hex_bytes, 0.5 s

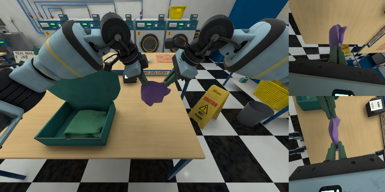R 98 229 344, -40 88 25, 0 -27 96, 10. L 2 229 348, 37 90 25, 1 -27 96, 3. Base. Head 0 42. Camera 513, 0 67 74, 100 0 0

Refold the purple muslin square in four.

7029778C07758037BEFDC7D996C94077280B829FFF800800800800800
